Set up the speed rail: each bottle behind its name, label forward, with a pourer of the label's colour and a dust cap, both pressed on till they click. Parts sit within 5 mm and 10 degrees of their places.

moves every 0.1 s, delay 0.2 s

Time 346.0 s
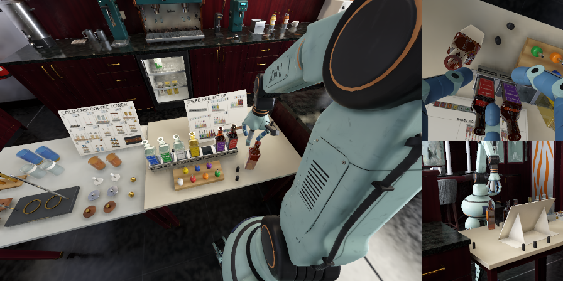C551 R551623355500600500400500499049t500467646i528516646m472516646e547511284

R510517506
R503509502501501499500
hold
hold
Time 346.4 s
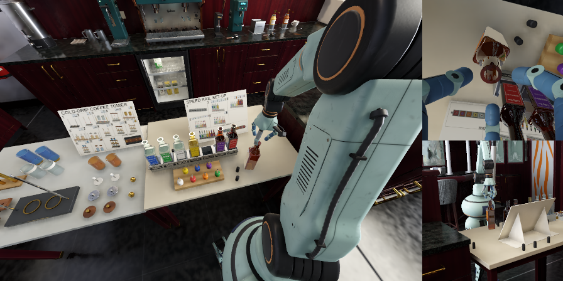C551 R561631361499600499400499506049t500467646i528516646m472516646e551515294

hold
R500507499
R500515498t500505500i495498500m505497500
R500522498t500511500i490494500m510494500
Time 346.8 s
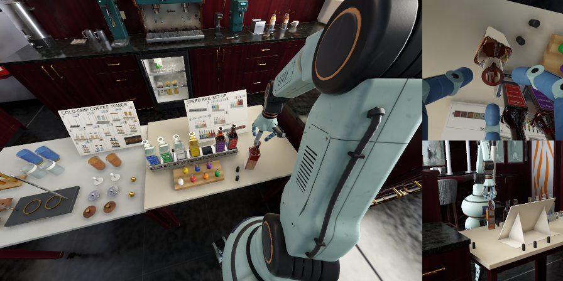C551 R562632361500600500400500507049t500467646i528516646m472516646e551515294

R500524499t500511500m510494500
R500520500t500508500i493496500m506496500
R500513500t500507498i490495496m510495496
Rt500516492i480488488m521488488
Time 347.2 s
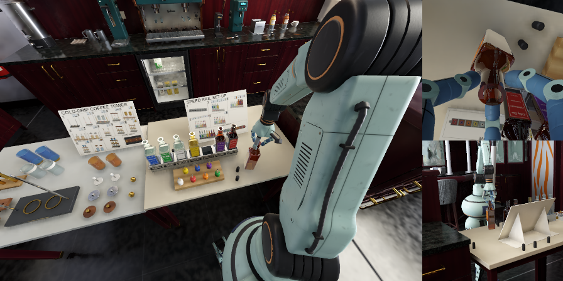C551 R562642360500600500400500507029t500477646i520511646m481511647e551517299

Rt500525486i470483478m530483478
R499501500t500526484i469482476m531482476
Rt500520489i474486483m524486483
R500500500m523487484
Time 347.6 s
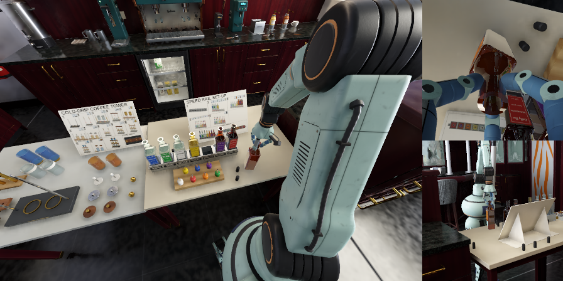C551 R562644360500600500400500507021t500480645i517509645m485508645e552518302

R500497500t500522488i472484480m526485481
R499494501t500525486i469482477m529483477
R497485501500501501500t500522488i472483480m527485480
R493475500499503501500t500525486i469482477m530484477
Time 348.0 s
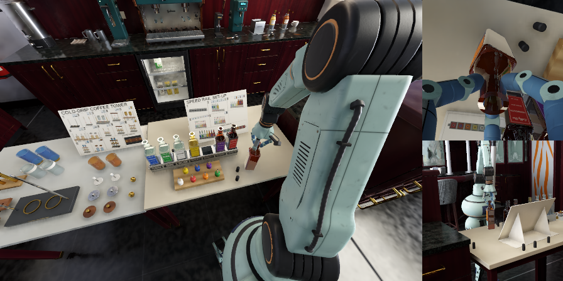C551 R562644360500600500400500507021t500481645i517510645m485508645e552518301

R485464499498507502500
R475458499498511504500
R465459498497515505500t500524486i469481476
R457463498496519507500
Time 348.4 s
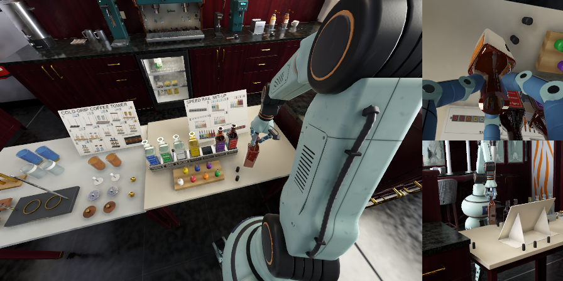C551 R557632360498600498401498514021t500481645i516510645m485508645e550515296

R452467498496521508500
R450470498496523509500
R451475499497524509500
R453478503498525508500i470480476
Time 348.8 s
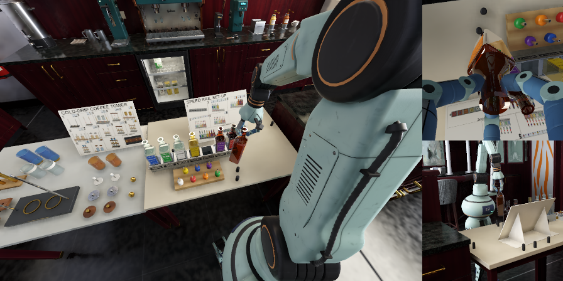C551 R537617359487599496410490542021t500481645i516510645m485508645e547512287

R456485508499526507500
R459492514500528505500
R465502520500528503500
R469510524500527502500i470479476m531486477
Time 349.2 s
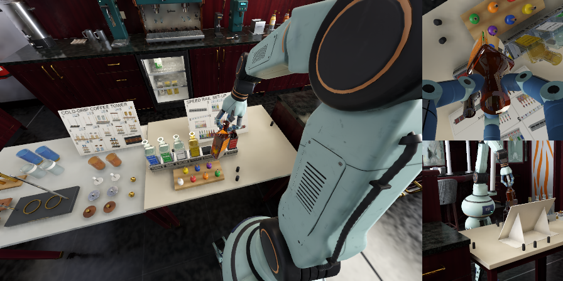C551 R517610361477597500433484573021t500481645i516510645m485508645e544511284

R475518525501525501500
R481523523501521501500
R488523517501515501500
R493521510501510501500
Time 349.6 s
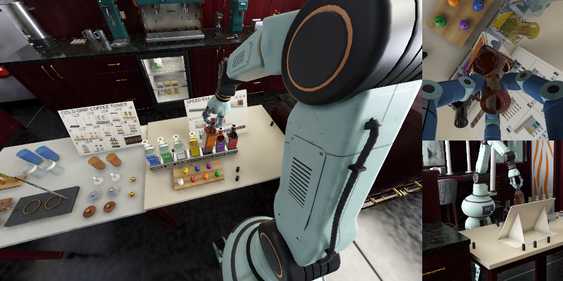C551 R505616371478597509465483592021t500481645i517510645m485508645e540514290

R497514505
R500508502501502500500i468480474m529485478
R501502500
hold
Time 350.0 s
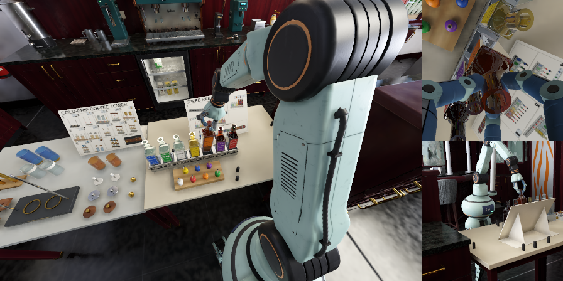C551 R502624375479597512477483596021t500481645i518510646m486509644e537517297

hold
hold
R501497500500500501500
R501496500500499502500
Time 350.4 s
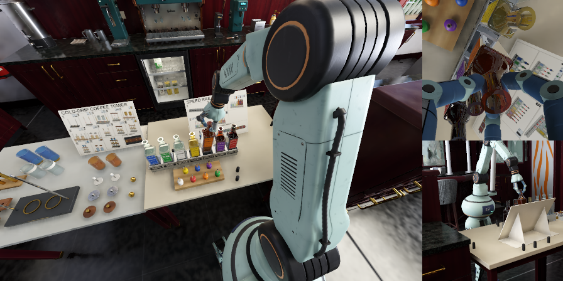C551 R502625375479597513478482596021t500481645i518510646m486508644e536517297

R501496500499499503500
R501496500499499503500
R502497501499499503500
R502499501
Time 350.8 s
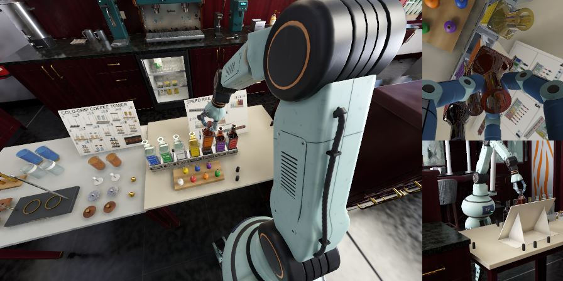C551 R502625375476597511477483596021t500481645i518510646m486508644e537517297

R502500500500500502500
R501500499500500502500
hold
hold
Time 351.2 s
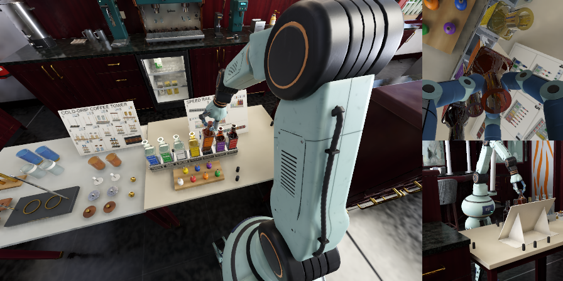C551 R502625375474596510477483596021t500481645i518510646m486508644e537518298

hold
R501499500
R503500500
R504501500500500501500t501523487i468479473m529486479
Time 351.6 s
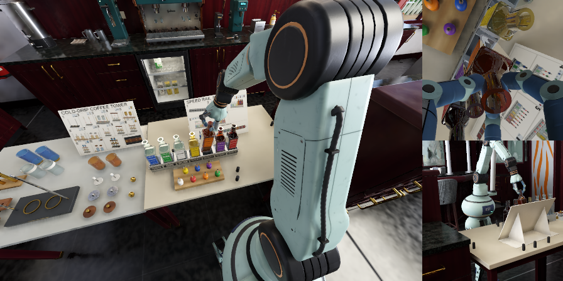C551 R503625375474596510477483596021t500481645i518510646m486508644e537518299

R504501499
R507501497
R510500494
R511500493
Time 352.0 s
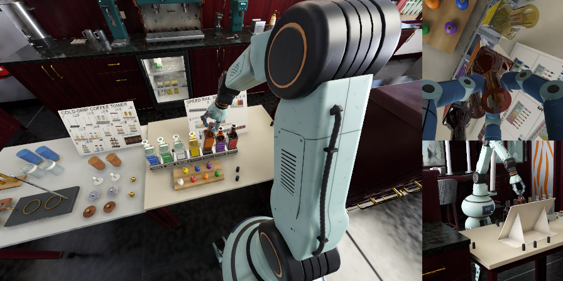C551 R504627375473596510477484596021t500481645i518509646m486509644e538518299

R509502495500500500500t501523487i467480472
R501505499499500498500
R494510502498500495500
R487515506496499492500
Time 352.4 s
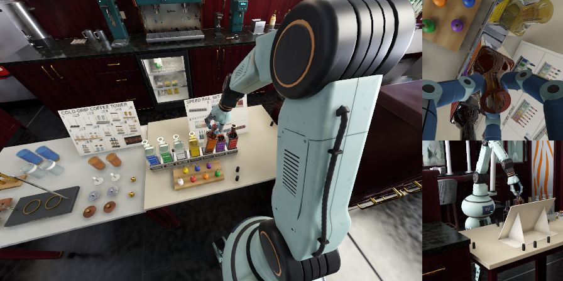C551 R508628373474596510477484596021t500481645i518509646m486509644e539517298

R483518508495500489500
R481520509495500488500t501523487m528486480
R482519508495500489500
R488514505497500492500
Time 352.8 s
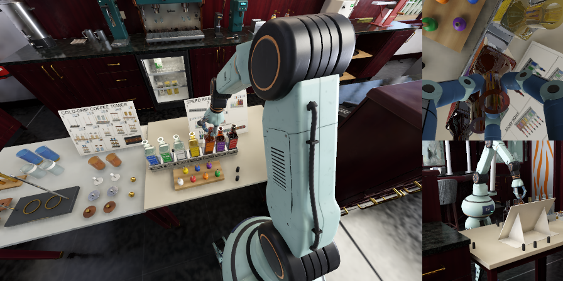C551 R502636376487599504475493597021t500481645i518509645m486509644e534523305

R493508502498500495500
R497502501
hold
hold
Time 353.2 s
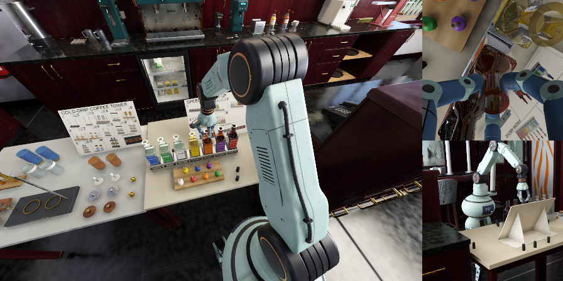C551 R498642378497600499475500597021t500481645i517509645m486508644e527530312

R500501500t501512494i481488489m515493492
R500500500t500500501i499500500m501500500
R500499499t500498500i502501500m498501500
R500498499t500497500i503501500m498502500
R500493500t500498499
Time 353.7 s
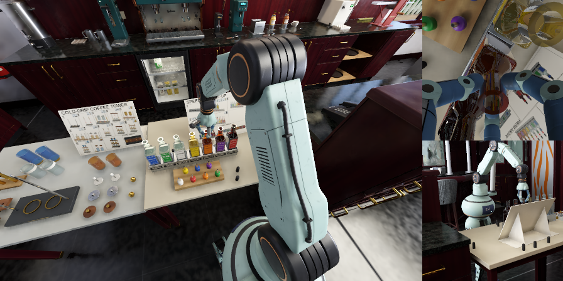C551 R498642378497600499475500597022t500480645i517510645m484508645e526530313

R500486500t500500499i500499499m501499499
R500480500t500495500i504503500m494504500
R498478498t500494501i505504501m492505501
R493477489i505504501
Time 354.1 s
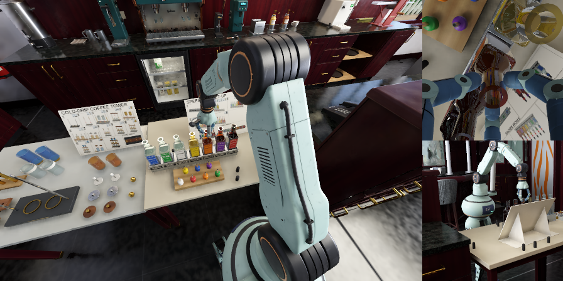C551 R498639378497600499475500597028t500478645i520511645m482510645e527529311

R488481477500499499500t500496501
R484492469500498499500t500498501i502501501
R482505464500498499500
R482525466500498499500
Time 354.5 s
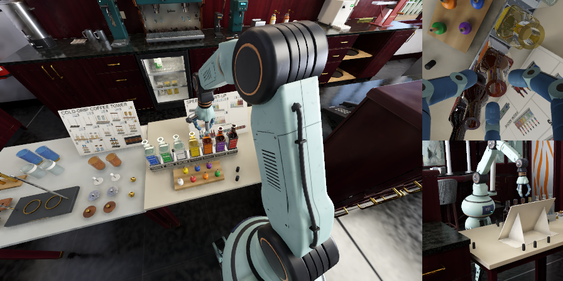C551 R495630373498600499474500597041t500472646i524514646m475514646e528524305

R483541468
R485552473500499499500
R489556479
R492557484
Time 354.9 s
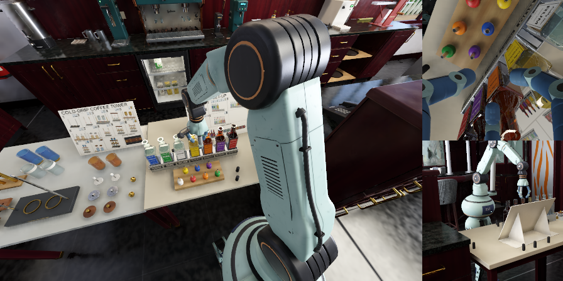C551 R487640358499600500472500596043t500470647i526515647m474515646e523523301

R495550490
R498538494
R499524498
R500511499
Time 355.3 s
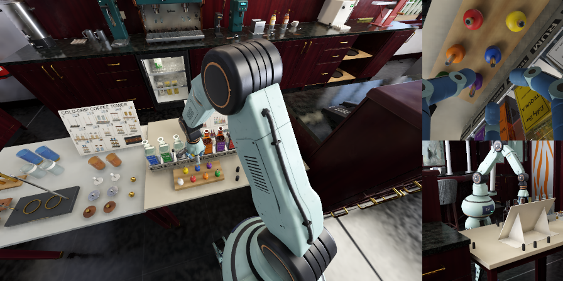C551 R484661351500600500471500596043t500470647i526515647m474515646e515532309

hold
hold
hold
R500506501
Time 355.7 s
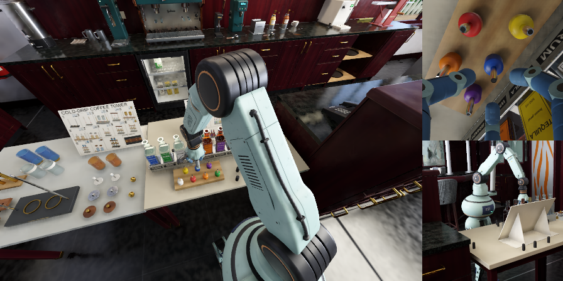C551 R483670350500600500471500596043t500470647i526515647m474515646e512535311

R499513501
R499520501500499500500
R500525501t500506500i495497500m504498501
R500526501t500502499i497499499m501499500
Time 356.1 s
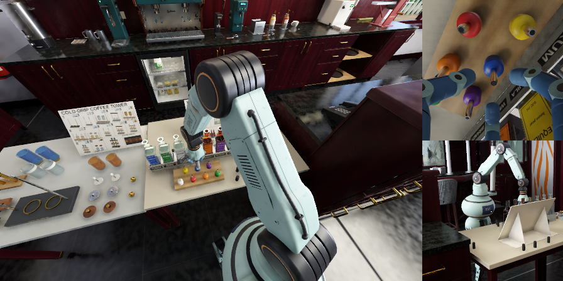C551 R483672351500600500471500596043t500470647i526515647m474515646e511537313

R500524501t500509497i489493495m510494496
R500519500t500504500i496498500m504497500
R500512500t500502501m503499501
R500505500t500496501i505503502m498502502
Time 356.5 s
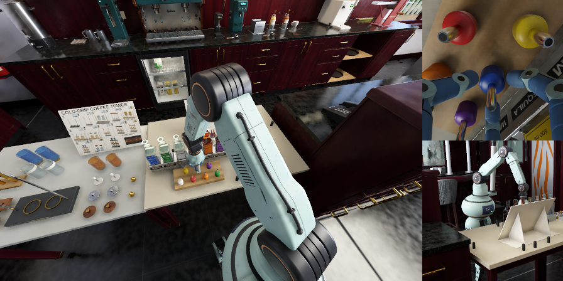C551 R483683351500600500470500595035t500475645i521512645m477513646e508545318

Rt500505498i493496497m507496497
Rt500516493i480489489m519489489
Rt500522490i473485484m526485484
R500499500t500514494i483490491m517490491
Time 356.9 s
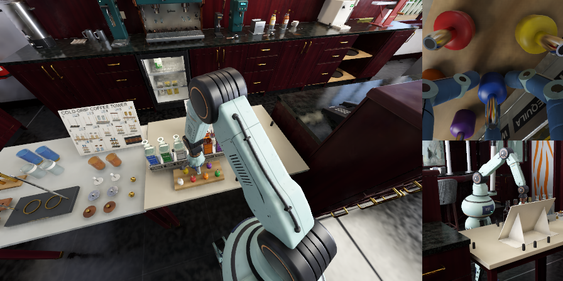C551 R483686351500600500470500595030t500476646i520512646m481512646e507547319

R500495500t500513495i485490492m516491492
R500489500
R500484500
R499480500
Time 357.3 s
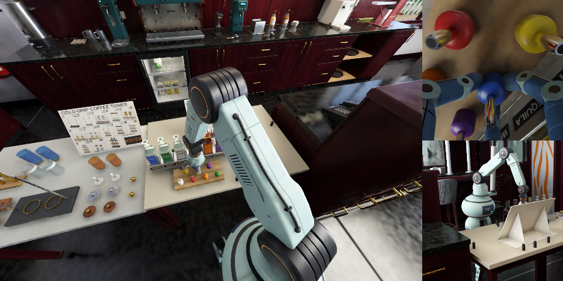C551 R483686351500600500470500595024t500479645i517510645m483510645e507546319

R496473500
R492465500
R485456500
R478451501
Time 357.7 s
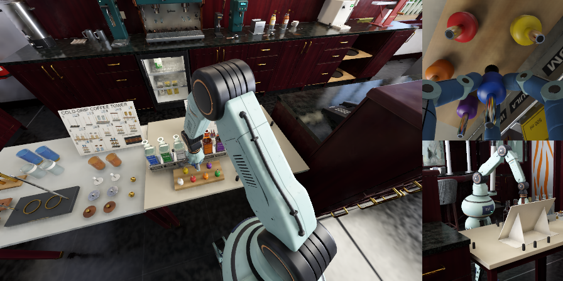C551 R482677351500600500470500595025t500479646i517510645m483510645e510540315

R471450502t500516493i482489490m518490490
R468451504t500518491i480487488m521489488
R466451505t500520490i477486486m523487486
R465453506t500519490
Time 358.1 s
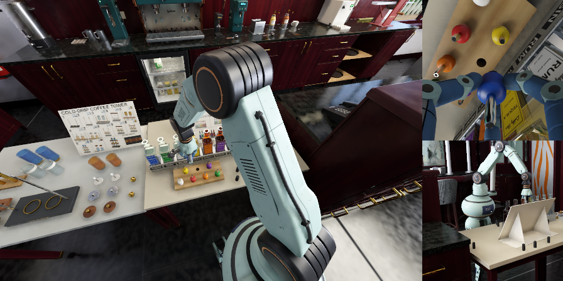C551 R474656351500600500470500595024t500479646i517510645m483510645e512531306

R466454506
R465454506
R462457507
R459463507
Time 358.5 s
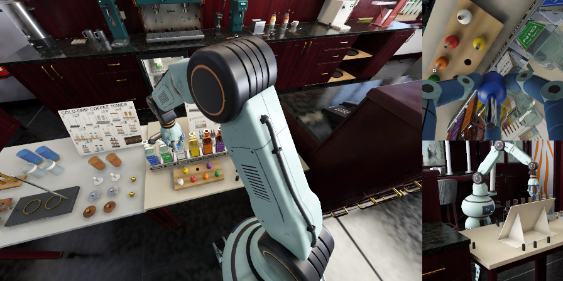C551 R459635353500600500470500595024t500479645i517510645m483510645e511528300

R454475508
R450487509
R451502509
R456511508
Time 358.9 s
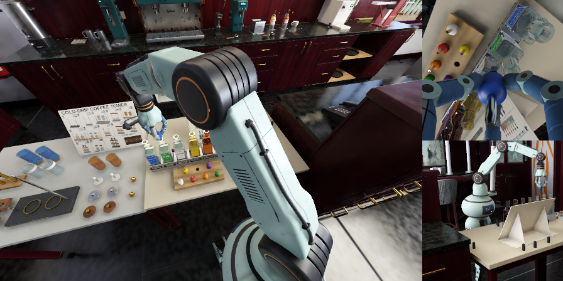C551 R441619356500600500470500595024t500480645i517510645m483510645e503533301

R470515505
R484513503
R495507501t500517492i480487488m519489489
Rt500513494i485489492m515491493
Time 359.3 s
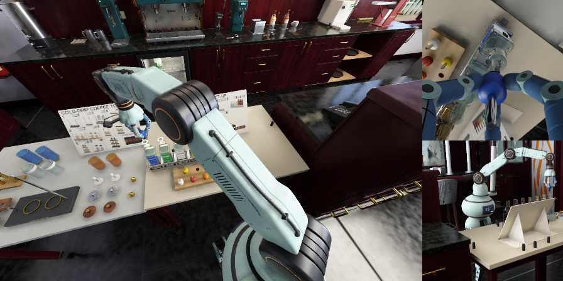C551 R423622359501600499470501595024t500480645i517510645m483510645e491549305

R500500500
hold
Rt500516493i481487489m519489490
R500502500t500520490i476485485m523486486
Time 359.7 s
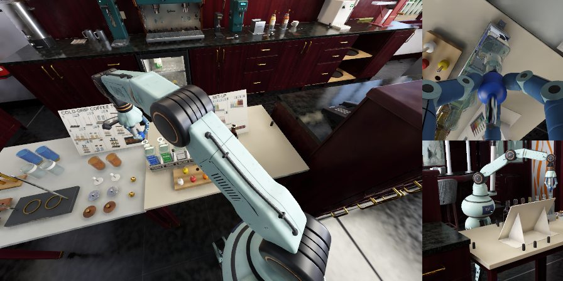C551 R422623359500600500470500595024t500479645i517511645m483510645e489550306

R500504500i476485484m523486485
R500507500i477485485
R500509500m522487486
R501513500
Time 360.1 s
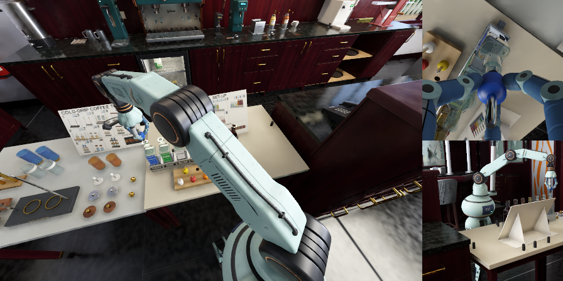C551 R422624359500600500470500595024t500479646i517510645m483510645e489551306

R501516500
R500517500
R500519500
R500520500
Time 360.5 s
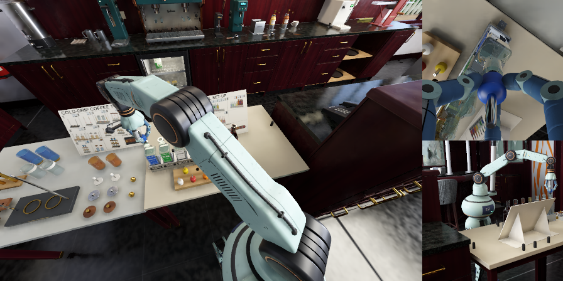C551 R422629359500600500470500595024t500479646i517510645m483510645e489551307

R500520500t500520489i477485485m523487485
R500521500t500524486i471483479m528483479
R499518500t500528483i466480473m533480473
R499512500t500530482i464478470m535479471
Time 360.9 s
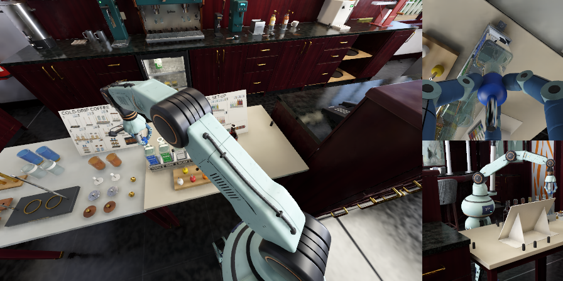C551 R421634360499600500470499595023t500480645i517511644m483511644e488553308

R499505500
R499500501m535478471
R499497501
R499496500
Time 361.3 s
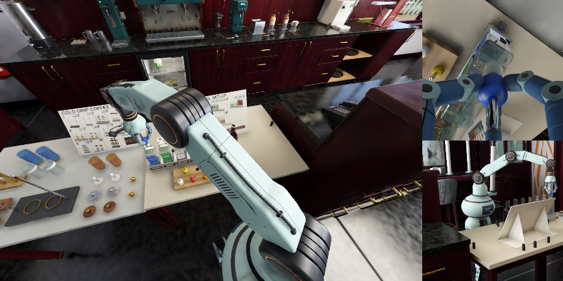C551 R421634359499600500470500595023t500481644i516511644m484511644e488553307

R500497500t500528483i466479473m534480473
hold
Rt500530481i464478470m536479470
Rt500524487i471482479m529483479
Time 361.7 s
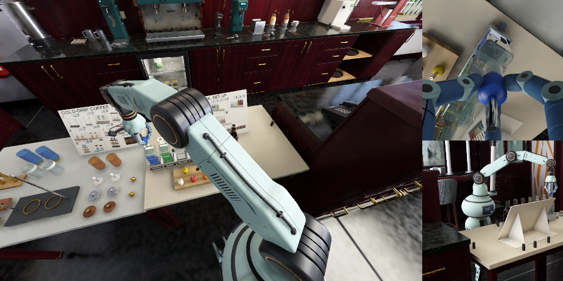C551 R422633359500600500470500595023t500480644i516511644m483510644e489552307

R500498500t500508497i489493495m511494495
R500499500t500499500i501500500m499500500
Rt500499500i501501500m499501500
hold
R500494500
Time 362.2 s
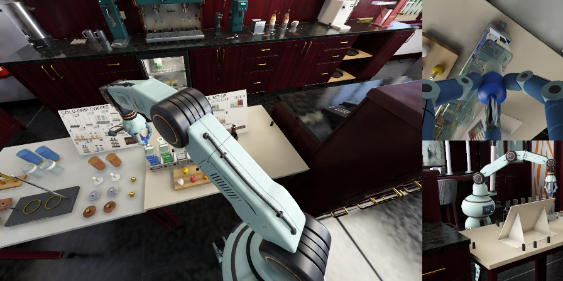C551 R422633359500600500470500595027t500478645i518511645m482511645e489552307

R500488500t500501499
R500482500m501499499
R500480500t500498499i502501499m498501499
R501478499t500496501i505502501m495502501
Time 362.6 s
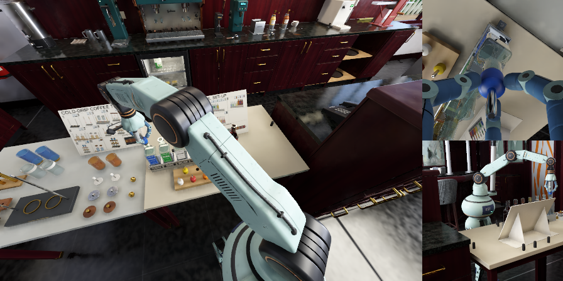C551 R422629359500600500470500595028t500478645i518512645m482512645e489552307

R503476499t500494502i506503502m494503502
R513474498t500495502i506502502m495502502
R525475496500501500500m496502501
R541482492
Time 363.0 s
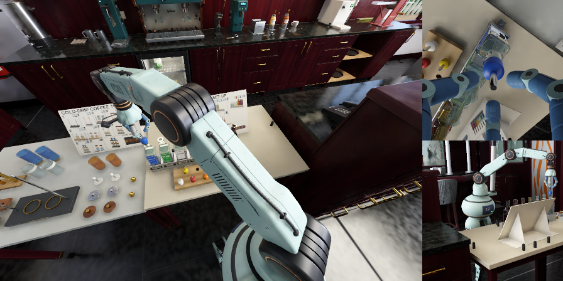C551 R422621359500600500470500595035t500474645i522513646m478513645e490549306

R552492490t500499500
R556505490500501499500t500499500
R556517489
R554527489499501499500
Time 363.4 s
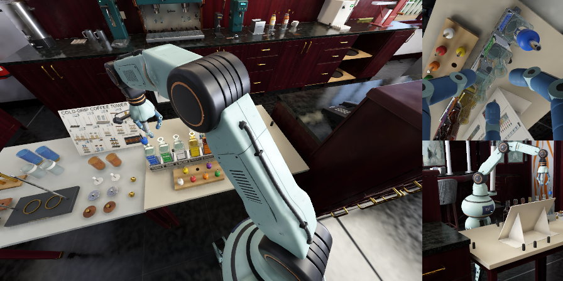C551 R441613356499600500471499596042t500471646i525514646m474515646e503533301

R551531490499501500500
R550534490500501500500
R550534490500501499500
R550534490500501499500
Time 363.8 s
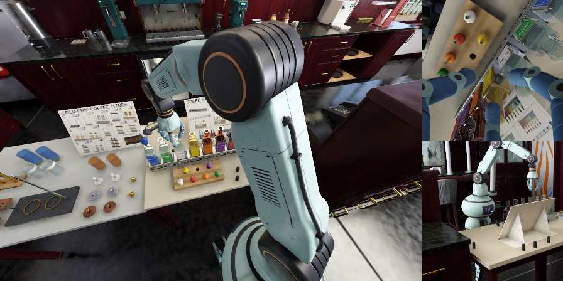C551 R464625352499600500473500596043t500470646i525514646m474515646e516523296

R549534490
R549535490500501500500
R547535491
R545538491500501499500
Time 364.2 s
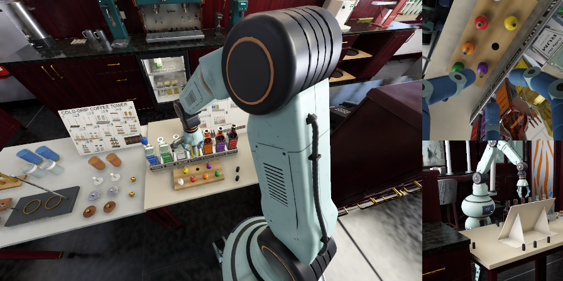C551 R486641347499600500474500597043t500470646i525514646m474515646e523520295

R542541491
R537542492500501499500
R530539494
R519530496500501500500
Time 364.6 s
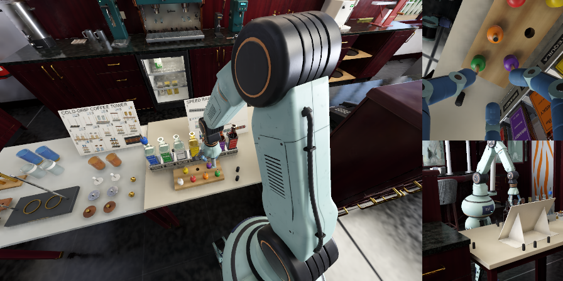C551 R505658344500600500475500597043t500470646i525514646m474515646e527522301

R509520498
R503509499
hold
R500500500
